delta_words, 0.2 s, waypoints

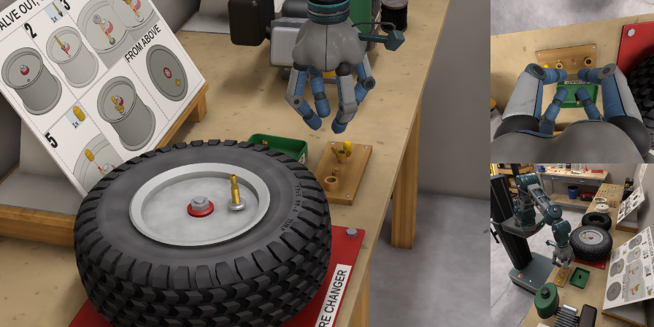R 84 618 1081, 0 100 -1, -94 0 -34, 31, tips 0 -25 157, 26 0 157, 0 25 158, -25 0 157. Camera 734, -4 54 84, 100 7 0

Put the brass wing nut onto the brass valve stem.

R right 13 down 20 away 23 cw 3 open 1t500500500i499500500m500500500r500500500
